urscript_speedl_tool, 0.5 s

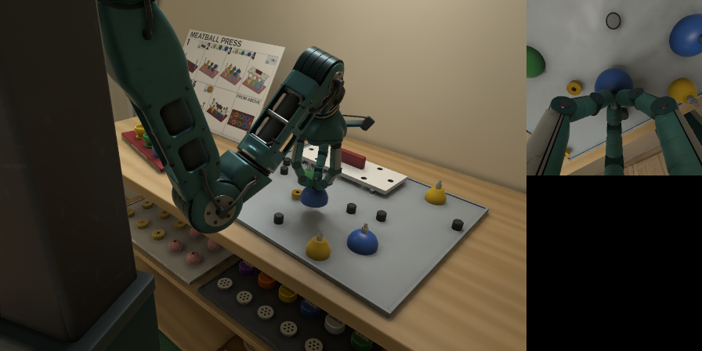R 119 378 699, 0 100 0, -36 0 -93, 6, tips 0 -11 152, 10 6 152, -10 6 152. Base. Camera 468, 2 47 88, 100 -3 0

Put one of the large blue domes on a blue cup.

speedl(in_tool([-0.189, -0.103, -0.059, 0.00, -0.01, -0.41]), a=5)
rq_move(255)
set_thumb([0.000, 0.002, -0.001])
set_index([-0.003, -0.002, -0.003])
set_middle([0.004, -0.002, -0.003])
set_base([0.000, 0.000, 0.000])
